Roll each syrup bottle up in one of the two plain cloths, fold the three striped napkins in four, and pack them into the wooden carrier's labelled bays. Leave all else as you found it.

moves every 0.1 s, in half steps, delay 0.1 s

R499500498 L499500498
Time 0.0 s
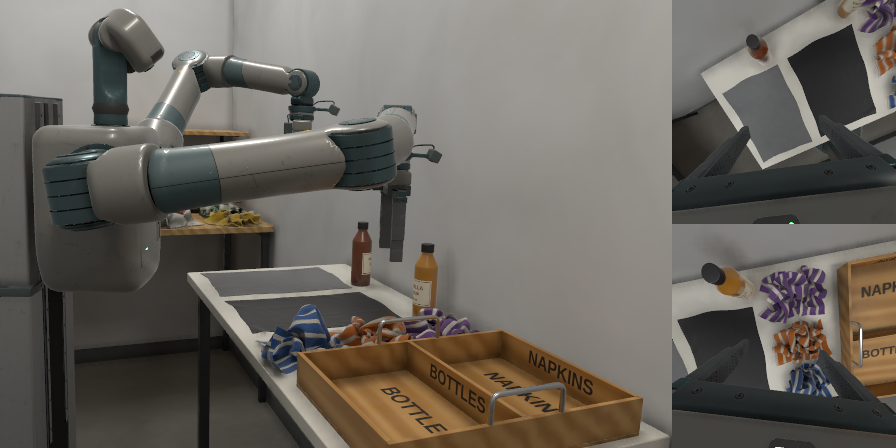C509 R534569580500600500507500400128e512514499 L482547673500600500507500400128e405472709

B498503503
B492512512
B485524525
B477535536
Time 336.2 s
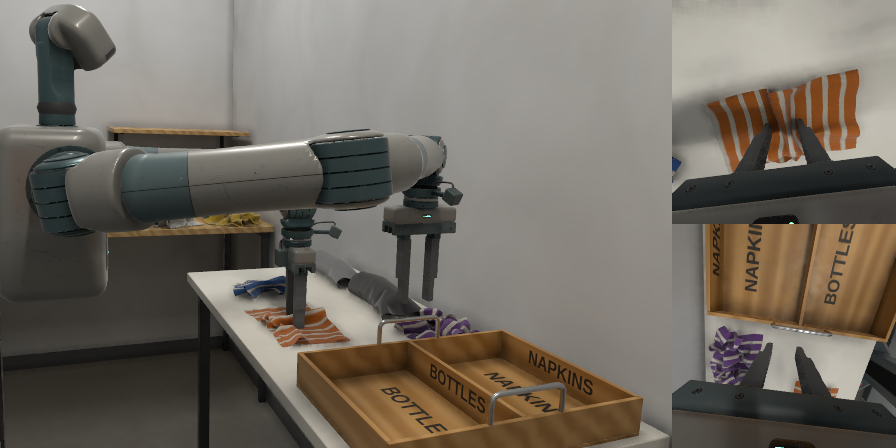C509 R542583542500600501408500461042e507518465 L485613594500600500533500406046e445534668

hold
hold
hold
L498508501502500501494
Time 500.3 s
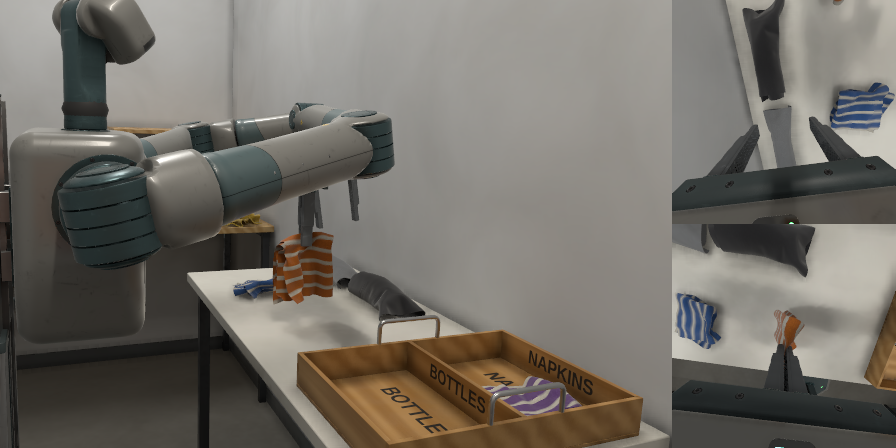C509 R491567596500600500538500408003e514509514 L509569673515599507409517462093e415519659

R543452455
R551456449
R556462444
R559466441
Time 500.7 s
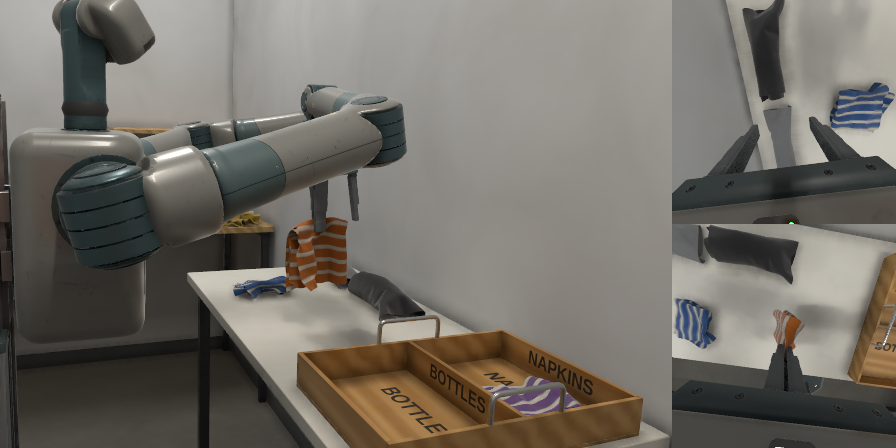C509 R497560590501600500538500408003e517506508 L508569673515599507409517462093e415519659

R561470440
R562476438
R562482438
R561488440e525478436
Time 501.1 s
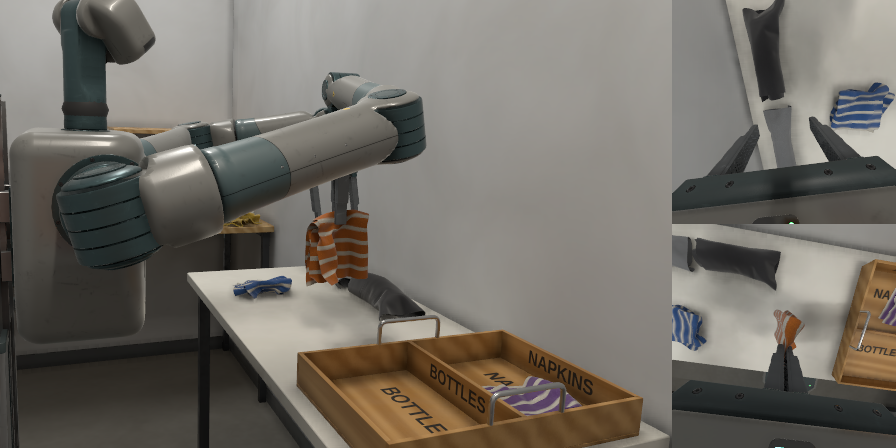C509 R508554580501600500538500408003e523503498 L509569673515599507409517462093e415519659

R561492440e523476436
R561494440e523484438
R563496440e524496440
R563496440e524504442
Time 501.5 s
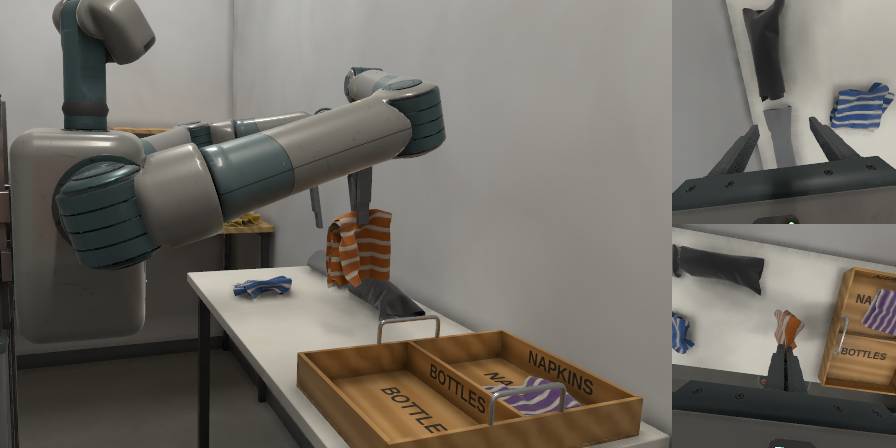C509 R519552570501600500538499408003e528500488 L508569673515599507409517462093e415519659

R563496440e521504444
R563498440e521506445
R563498440e519506445
R563498440e517506444
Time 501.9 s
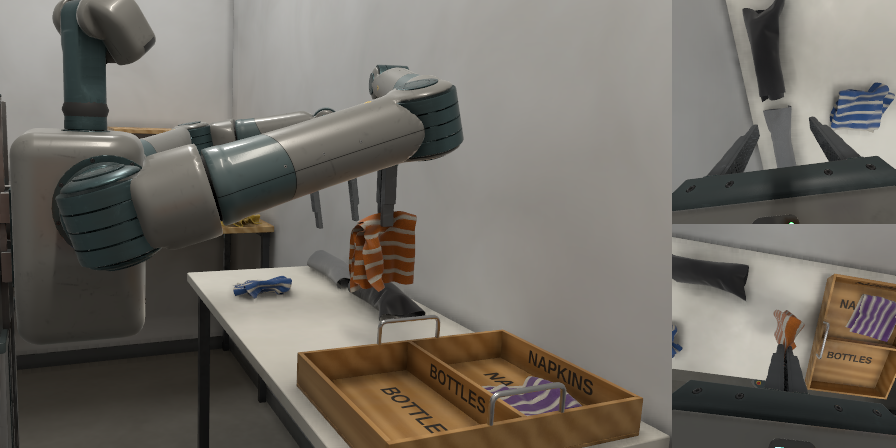C509 R531552560501600500538500408003e533501475 L509569673515599507409517462093e415519659

R563500440
R563500440
R564500438
R566500439
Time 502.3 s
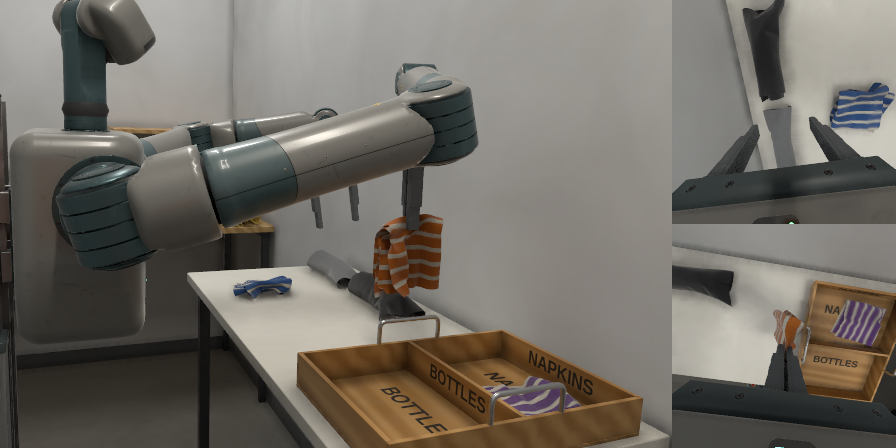C509 R543551550501600500538500408003e536502466 L509569673515599507409517462093e415519659

R566500439
R566502439
R566504439
R563504440
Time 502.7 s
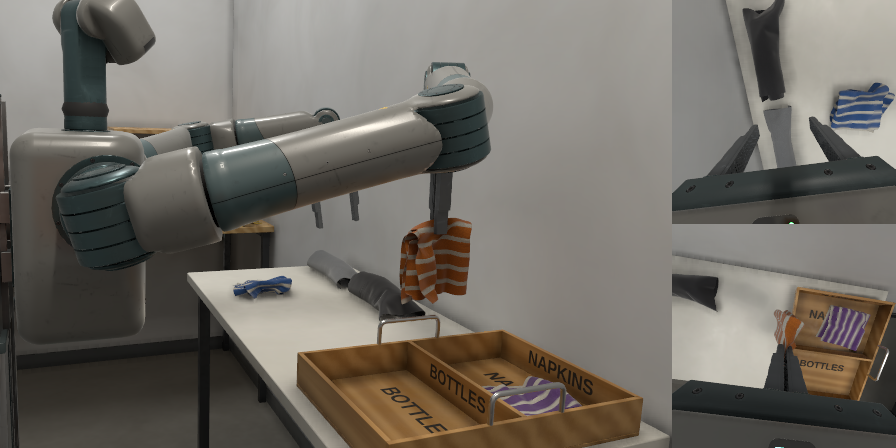C509 R554551540501600500538500408003e537504458 L509569673515599507409517462093e415519659

R559508441
R552524445
R546542450
R534558464
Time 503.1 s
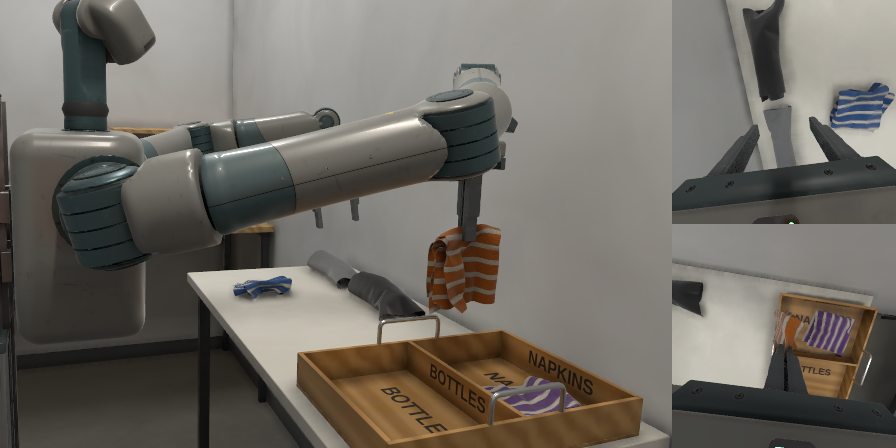C509 R565554531501600500538500408003e539507452 L509569673515599507409517462093e415519659

R521568477
R509574490
R503574495
R499566496
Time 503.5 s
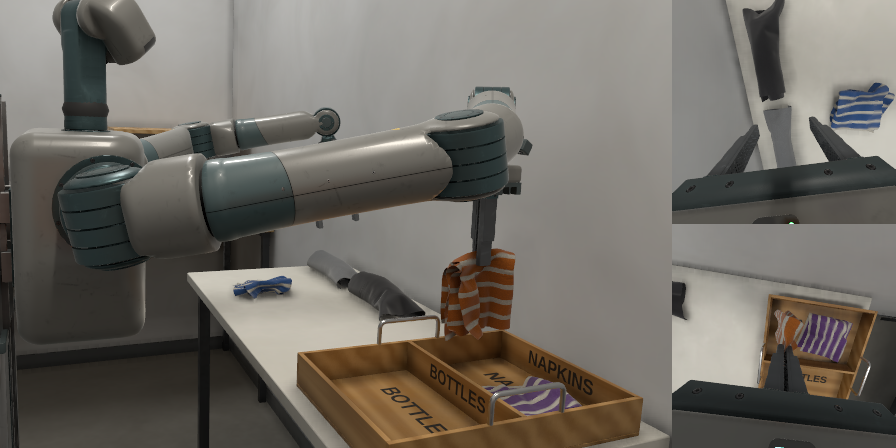C509 R568563527501600500538499408003e540512449 L509569673515599507409517462093e415519659

R499552498e504524493
R498532499e502514499
Re500504500
hold
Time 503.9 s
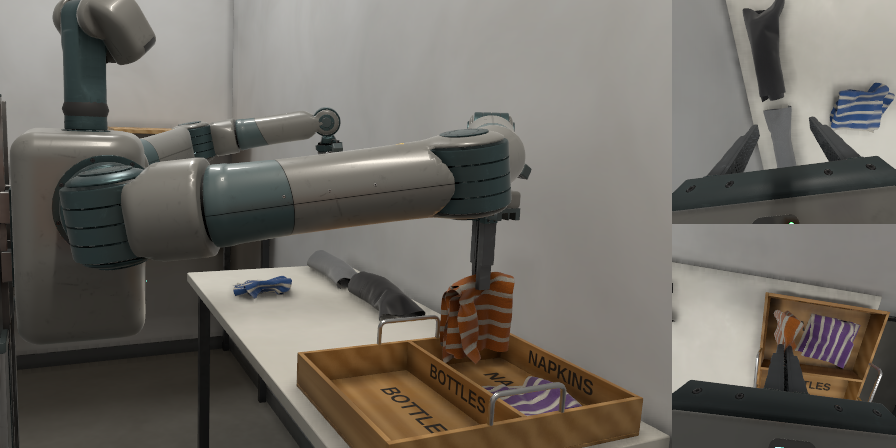C509 R569573527501600500538499408003e541517447 L509569673515599507409517462093e415519659

R499502498
hold
hold
hold
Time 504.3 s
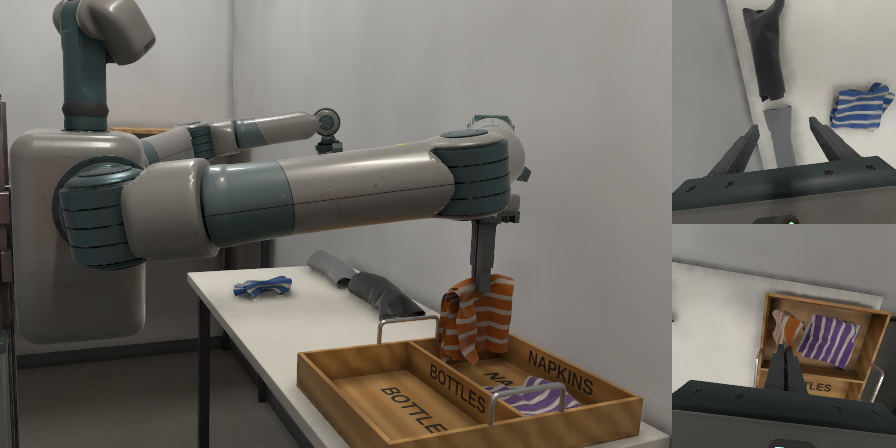C509 R569574527501600500538499408003e541517447 L509569673515599507409517462093e415519659

hold
hold
hold
hold
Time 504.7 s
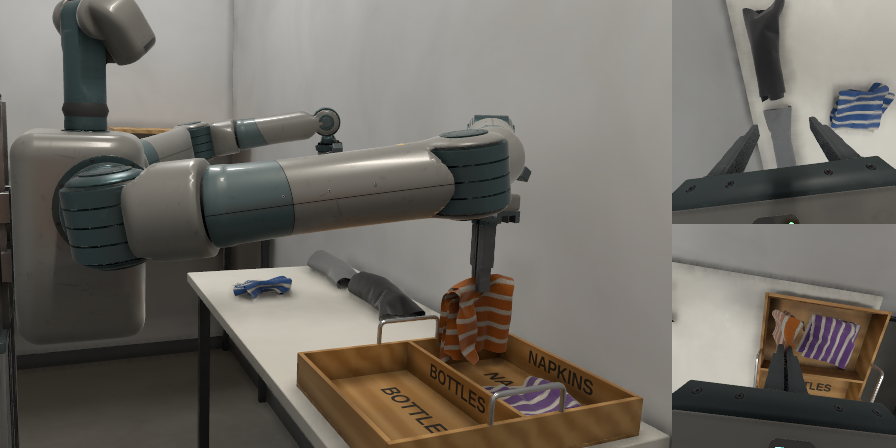C509 R569574527501600500538499408003e541517447 L509569673515599507409517462093e415519659

hold
hold
R499502498502500501500
R499506498
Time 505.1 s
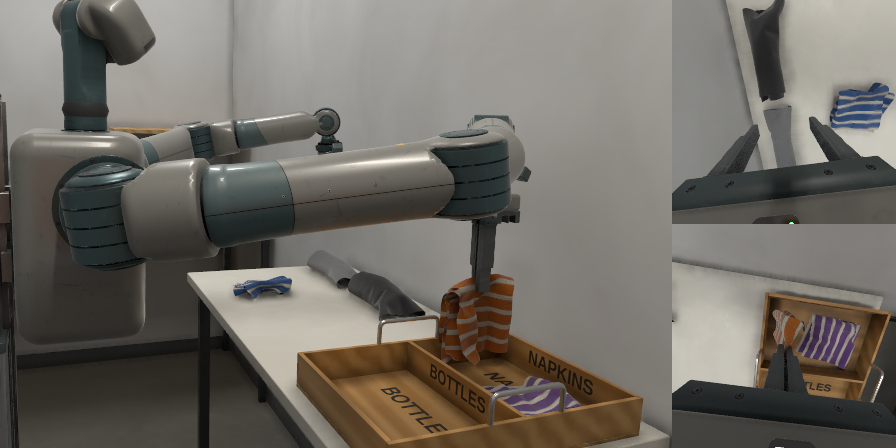C509 R569574527501600500538499408003e541517447 L509569673515599507409517462093e415519659

R499512496503500503500
R500514494505500503500
R500514494505500503500
R500514494506498502500
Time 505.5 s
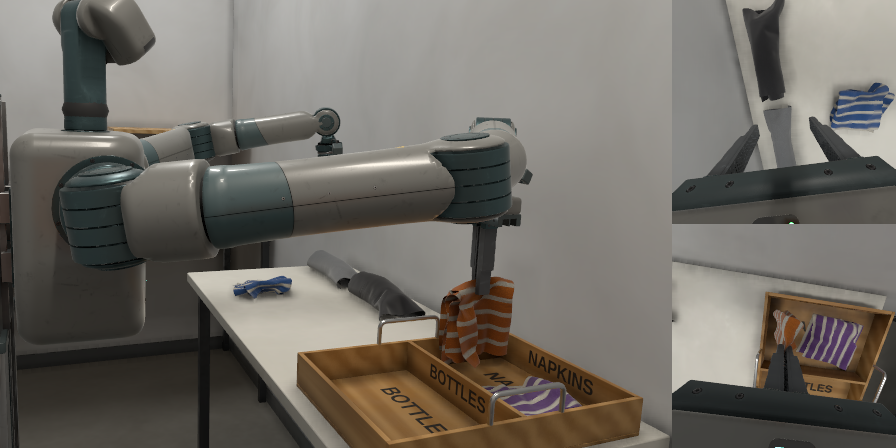C509 R569575527499600502538502408003e541519445 L509569673515599507409517462093e415519659

R500512494506498502500
R500512492506500502500
R500512492505500503500
R500514494505500503500
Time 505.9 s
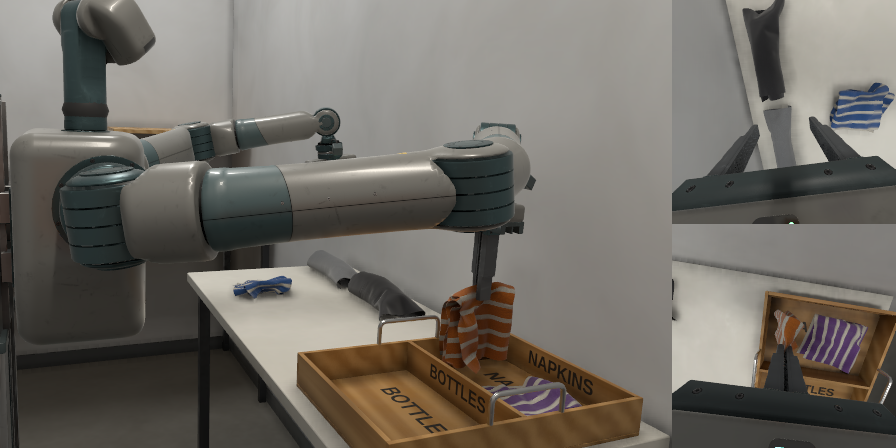C509 R569577526498600505539505408003e542521443 L509569673515599507409517462093e415519659

R500514494505500503500
R500514492506500502500
R500512492506500502500
R500512492506500502500
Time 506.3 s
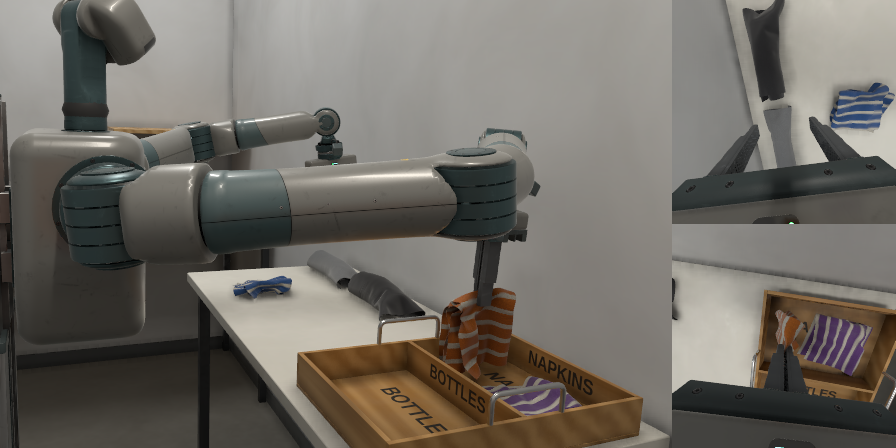C509 R569580525496600508539509408003e542523440 L509569673515599507409517462093e415519659

R502512492506500502500
R503512490506500502500
R501510490505500503500
R501510490505500503500
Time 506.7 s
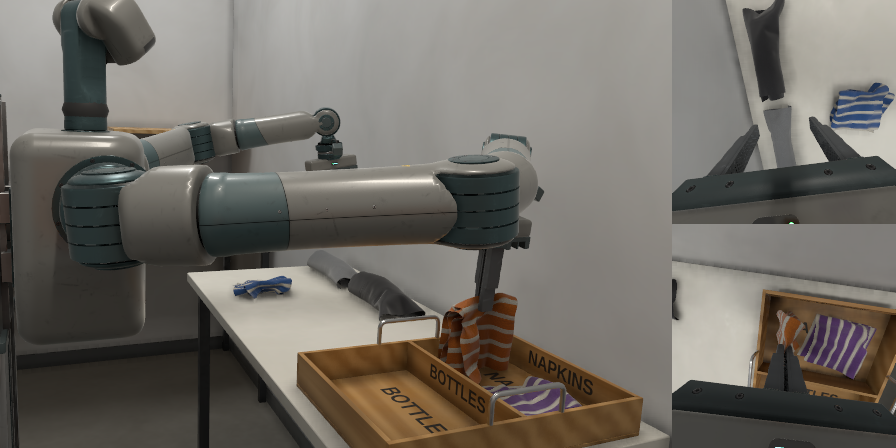C509 R570581524495599511539512408003e542524438 L509569673515599507409517462093e415519659

R501510490506500502500
R503510488506500502500
R503508488506500502500
R501508490506500502500
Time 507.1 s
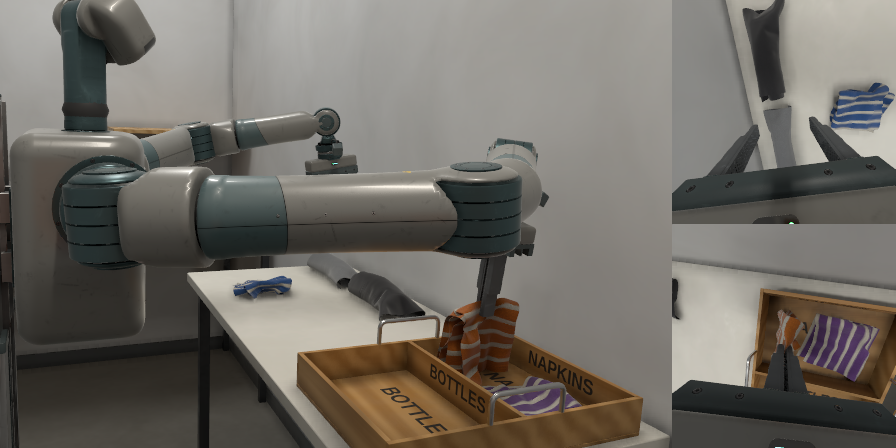C509 R570583522494599514538515409003e542527434 L509569673515599507409517462093e415519659

R501510490506500502500
R501510490
R503510488505500503500
R503508490
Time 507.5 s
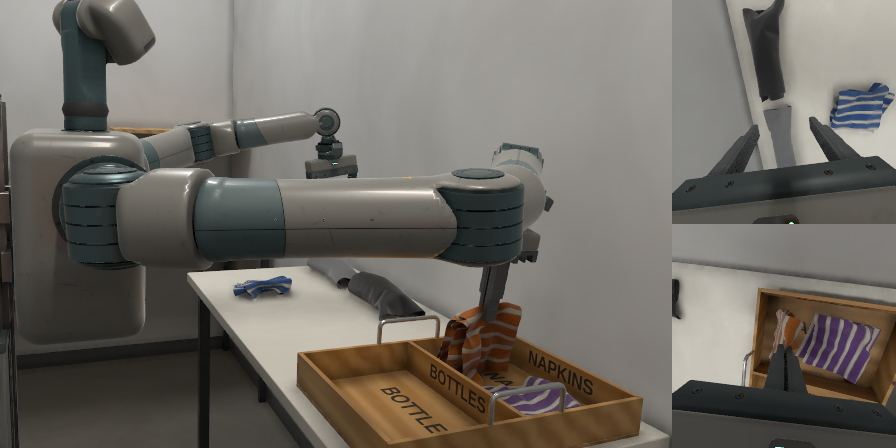C509 R571585520493598517538518409003e541528431 L509569673515599507409517462093e415519659

R503508488506500502500
R501508488506500502500
R501510488506500502500
R501510488
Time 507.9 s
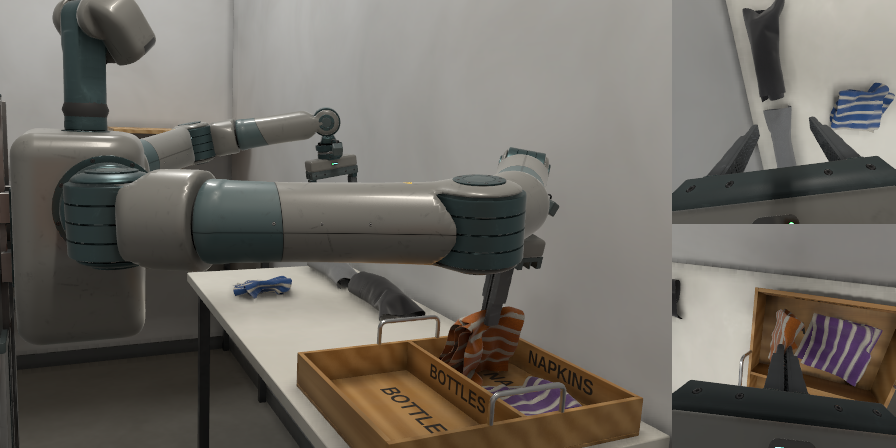C509 R571586519491598520538522410003e541530429 L509569673515599507409517462093e415519659

R503510490506500502500
R503508490506500502500
R503508490505500503500
R503508490505500503500
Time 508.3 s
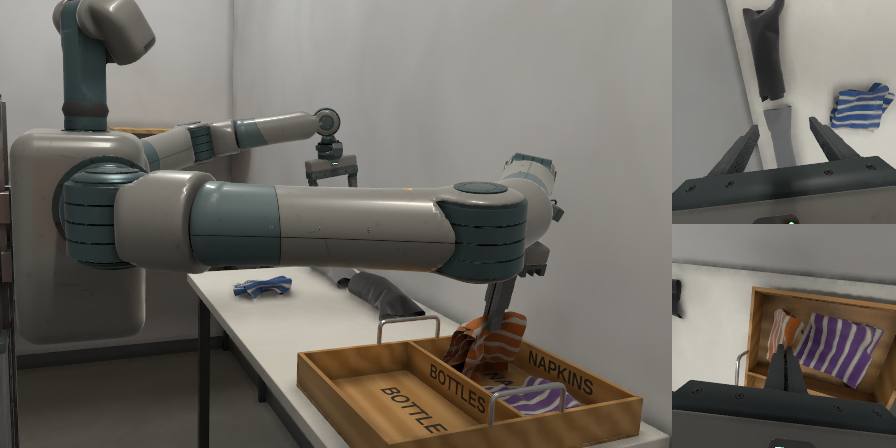C509 R572587517491597522538524411003e541531427 L509569673515599507409517462093e415519659

R503510490506500502500
R503510490506500502500
R501510490506500502500
R501510490506500502500
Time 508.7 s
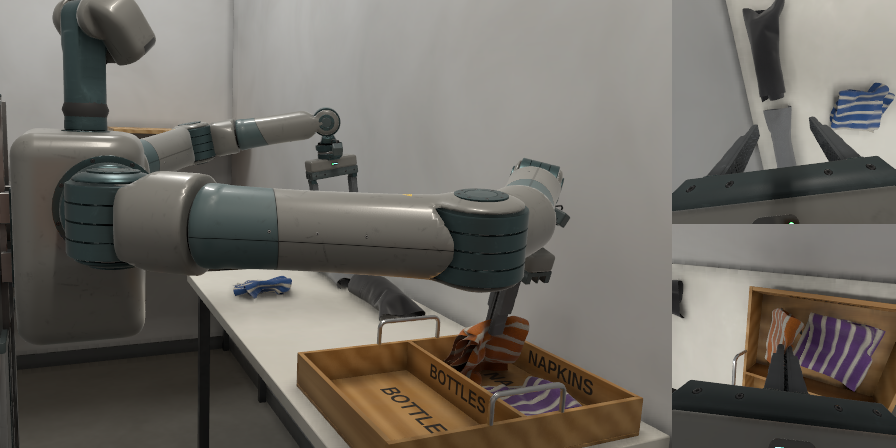C509 R573589516489596525537527411003e540533424 L509569673515599507409517462093e415519659

R503510490506500502500
R503510488506500502500
R503510488505500503500
R501510490505500503500
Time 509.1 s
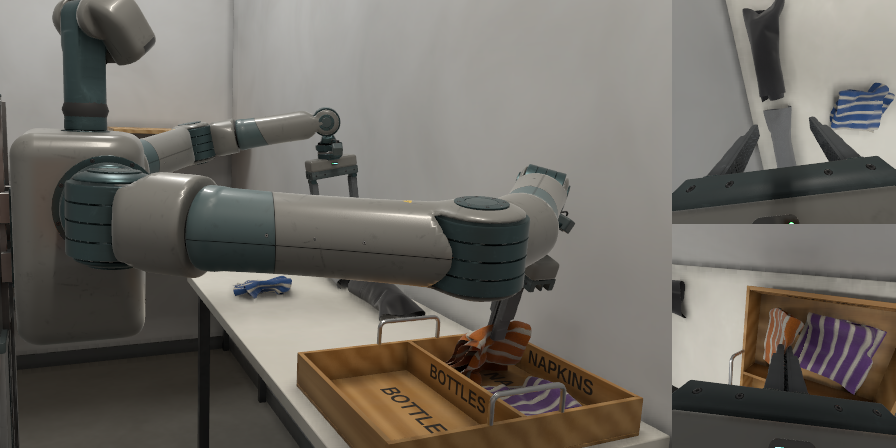C509 R573590514488595529537531412003e540535421 L509569673515599507409517462093e415519659

R501510490506500502500
R503510490506500502500
R503510490506500502500
R503510490506500502500
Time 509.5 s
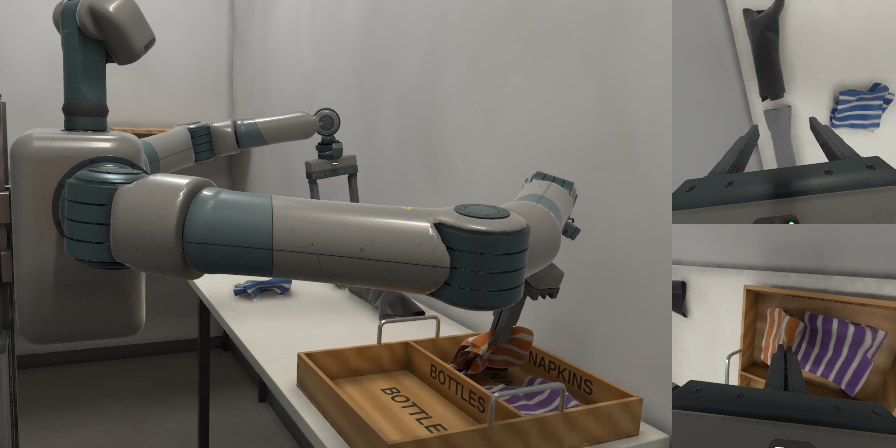C509 R574592513486594531537534413003e539537419 L509569673515599507409517462093e415519659

R501510490506500502500
R501510490506500502500
R501510490505500503500
R503510490505500503500
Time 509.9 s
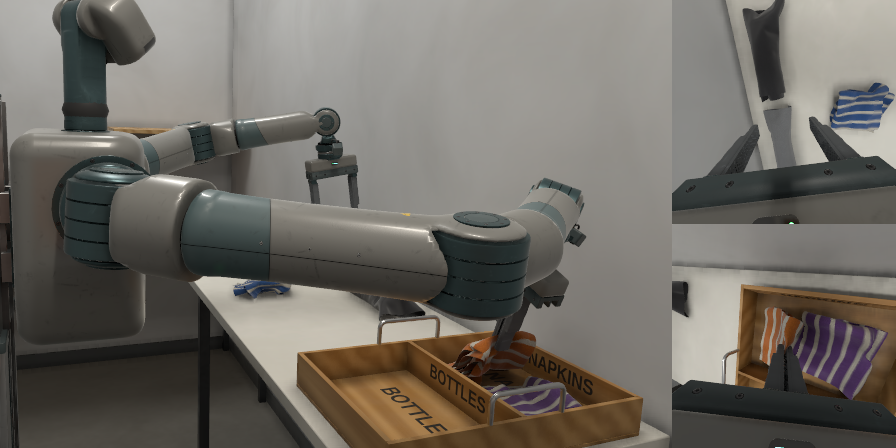C509 R574594511485593534536537415003e538539416 L509569673515599507409517462093e415519659

R503508490
R503510490506500502500
R503510490506500502500
R503510490506500502500
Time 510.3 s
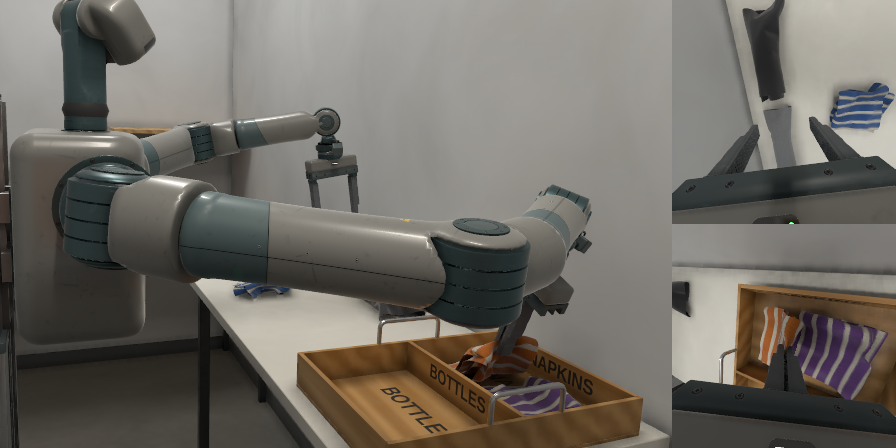C509 R575595510484592536536540415003e538540415 L509569673515599507409517462093e415519659

R503508490506500502500
R503508490506500502500
R503510490506500502500
R503510490
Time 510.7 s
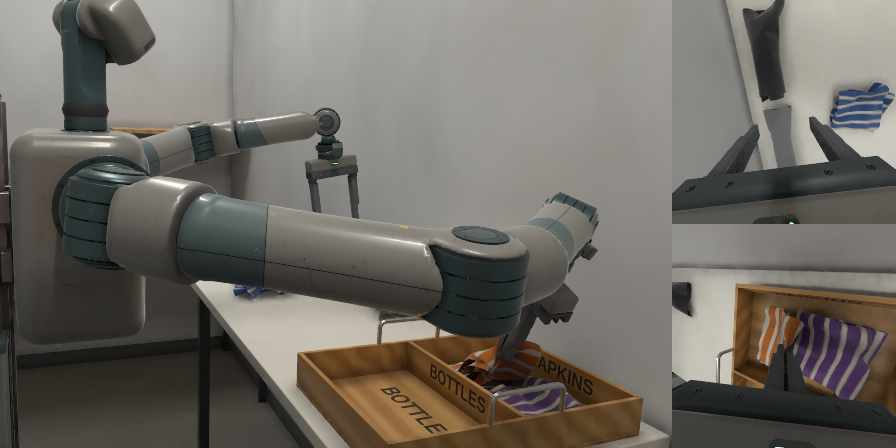C509 R576596508483590539535543417003e537542413 L509569673515599507409517462093e415519659

R501510490506500502500
R501510490
R501510490505500503500
R503508490505500503500
